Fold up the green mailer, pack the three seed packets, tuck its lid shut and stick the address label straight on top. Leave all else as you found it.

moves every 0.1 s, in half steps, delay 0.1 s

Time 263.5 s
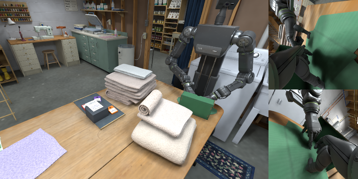C531 R626658474505594467516466407021t514516591i514562591m505537563r492534556l483533550e600610581 L639662457473590466581503442062t511512601i513412604m505463562r492466556l482467550e731609492

hold
hold
hold
R502498502
R506474509504504501500
R514450520506510501500
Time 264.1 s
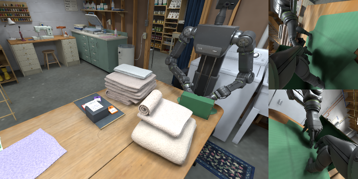C531 R625660474505594466517466408021t514516591i514562591m505537563r492534556l483533550e600610580 L638662457473590466581503442062t511512601i513412604m505463562r492466556l482467550e731609492

R523442534511518502500
R529448543513526502500
R529462545514532501500e576512545
R524474542514536499500
R522482539514538499500
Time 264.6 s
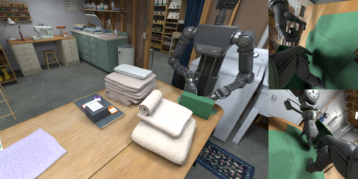C531 R630650481501596473504473404021t514516591i514562591m505537563r492534556l483533550e608611587 L639662457473590466581503442062t511512601i513412604m505463562r492466556l482467550e731609491

R517486535512538500500
R513490526508528500500
hold
hold
hold
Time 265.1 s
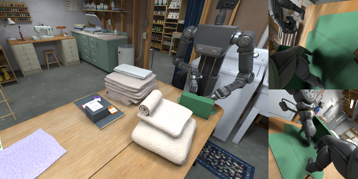C531 R633647487496598479485479404021t514516591i514562591m505537563r492534556l483533550e622612592 L639662457473590466581503442062t511512601i513411604m505463562r492466556l482467550e730609492

hold
hold
hold
R500502500
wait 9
R529516511500512500500
R557530520500526500500
R581544530502536500500
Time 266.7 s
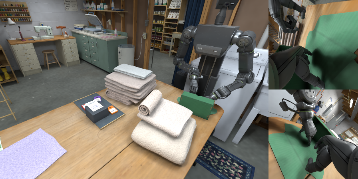C531 R634648488495598479482479404021t514516591i514562591m505537563r492534556l483533550e624612593 L638662457473590466581503442062t511512601i513412604m505463562r492466556l482467550e731609492

R587554530502538500500
R570564524500530500500e607476508
R547570513500520500500e569484497
R523566504e531494490
R508558499500506500500e512500488
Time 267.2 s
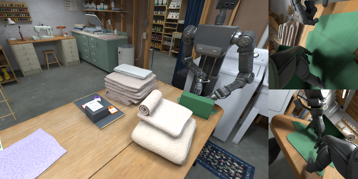C531 R648659493491598481462479410021t514516591i514562591m505537563r492534556l483533550e647608595 L639662457473590466582503442062t511512601i513411604m505463562r492466556l482467550e730610492

R497538493e501504486
R492522487
R489510486
R487510484
R487508486
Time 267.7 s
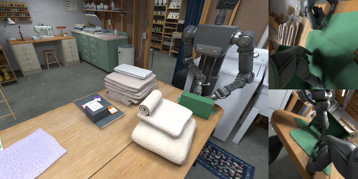C531 R648664491491598481460479411020t514517590i514562591m505537563r492534556l483533550e648609593 L639662457473590466582503442062t510512601i513411604m505463562r492466556l482467550e730609492

R490508488
R490506490496498503500
R492502489491498504500
R492498491483500507500t499501501 Lt504495502
R493494493476500511500 Lt506495502
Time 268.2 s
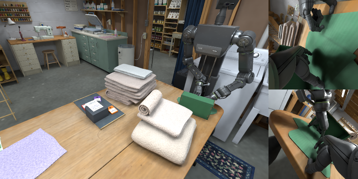C531 R647663490491597480461477411023t514514591i514562591m505537563r492534556l483533550e648609592 L639662457473590466582503442062t510512601i513411604m505463562r492466556l482467550e730609492

R493492495470500514500e498494521 Lt505495502
R493490495468500516500t499504499e481500520 Lt506495502
R493488495465500517500t498505499e473502517 Lt502495501
R493484495464500515500t498506498 Lt506495501
R495482493464498515500
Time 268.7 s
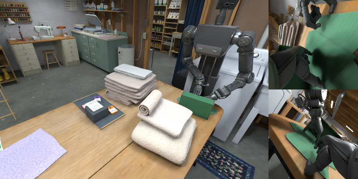C531 R646661490482590461463457417026t515511592i514562591m505537563r492534556l483533550e647609595 L639662457473590466582503442062t510512601i513411604m505463562r492466556l482467550e730610492

R495482493468498512500t497508498
R494488491476498511500t497509497 Lt504495502
Rt498510497 Lt506495502
hold
Rt498511497
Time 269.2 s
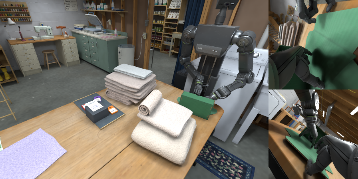C531 R647657490477581447468442425025t514512591i514562591m505537563r492534556l483533550e641609597 L639662457472590466582503442062t510512601i513411604m505463562r492466556l482467550e730609491

Rt499511497
Rt499511497 Lt504495502
Rt500505499 Lt506495502
Rt501497502
Rt501494503
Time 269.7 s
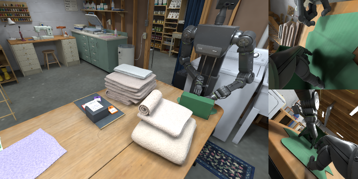C531 R646657488476581446468441426015t513522588i514562591m505537563r492534556l483533550e640610596 L639662457473590466581503442062t510512602i513412604m505463562r492466556l482467550e731609492

Lt505495501
hold
Lt504495501
Rt500499500 Lt506495502
Lt504495502
hold
Lt506495502
hold
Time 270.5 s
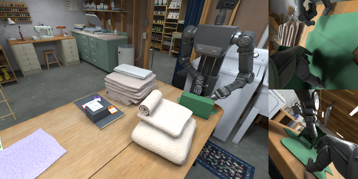C531 R646657489476581446468441426021t514516591i514562591m505537563r492534556l483533550e640610596 L639662457473590466581503442062t510512602i513412604m505463562r492466556l482467550e731609491

Li508513504
Lt505495501
Lt502495501
Lt506495501i508513503
Lt502495501
R500504502504500497500
R503506507515500493500
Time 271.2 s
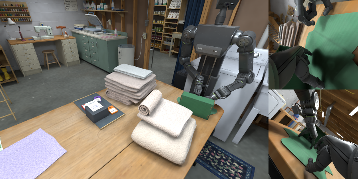C531 R646657489476581446468441426021t514516591i514562591m505537563r492534556l483533550e640610596 L639662457472590466581503442062t510512601i513411604m505463562r492466556l482467550e731609492

R507508513526500489500 Lt503495502
R509510517534500485500e542484517
R509512517536500485500e524490508
R508520513537500483500e509498496
R505528507537500483500
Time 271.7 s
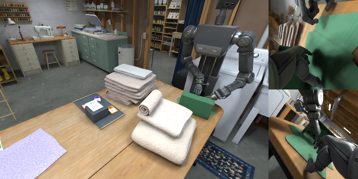C531 R647659492482591462464458417021t514516591i514562591m505537563r492534556l483533550e646608598 L639662457472590466582503442062t509511601i513411604m505463562r492466556l482467550e731609492

R502534500534498484500
R497534493528498487500
R492526487519498492500
R488516482
R486510480
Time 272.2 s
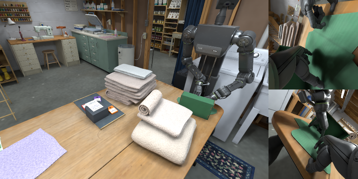C531 R648664492491598480462478410021t513517590i514562591m505537563r492534556l483533550e645609594 L639662457472590466581503442062t509511601i513411604m505463562r492466556l482467550e731609492

R484510479
R484510481
R485508483
R485504483498502500500t500501501
R487498484
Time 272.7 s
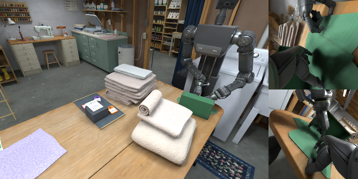C531 R646663490492598482462480410023t514514590i514562591m505537563r492534556l483533550e644610591 L639662457472590466582503442061t509511601i512412604m505463562r492466556l482467550e730609492

R489494486t499504500 Li509513504
R489492486
R490486488496500503500t498507498
R490482488494500503500t498509497
R489478486t498511496
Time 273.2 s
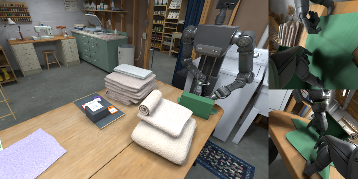C531 R645661489492598482461480410028t516509593i514562591m505537563r492534556l483533550e644611590 L639662457473590466582503442061t509511601i512412604m505463562r492466556l482467550e730609492

R486474482t498512496
R483468475494496501500t498513495 Li510513503
R480464469494490503500t498514495 Lt507496501
R477464462493484503500t498514494
R479468463493478503500t499500500 Lt506496501
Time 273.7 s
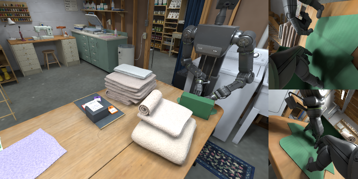C531 R643655485491597478464477410017t514521589i514562591m505537563r492534556l483533550e643611590 L639662456472590466581503442060t509511601i513412604m505463562r492466556l482467550e730609491

R479474463490472502500t500495502
R479482463490468502500t500494503
R480492467490468502500
R481498477492472501500
hold
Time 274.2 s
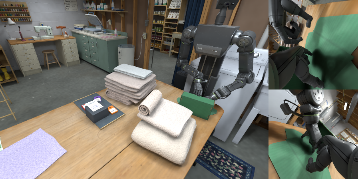C531 R640651478494596471482471406020t514517590i514562591m505537563r492534556l483533550e631614586 L639662456472590466581503442061t509511601i513412604m505463562r492466556l482467550e730609491

hold
R498504498
hold
hold
hold
hold
hold
hold
hold
hold
hold
Li509513503
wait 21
Li508513503
hold
hold
hold
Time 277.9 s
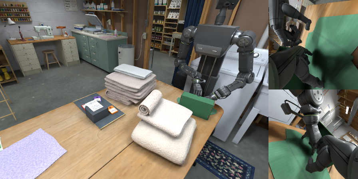C531 R639651477495595469488469406020t514517591i514562591m505537563r492534556l483533550e625614585 L639662456473590466581503442061t509511601i513412604m505463562r492466556l482467550e730609491

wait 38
Li509513504
hold
hold
hold
hold
hold
hold
hold
hold
hold
hold
hold
hold
hold
hold
hold
hold
hold
hold
hold
R505500515504512499500t499495500i499504500
R510498531507526497500t499490502i499510503
R514496544511538496500t499486509i499515510e583490531
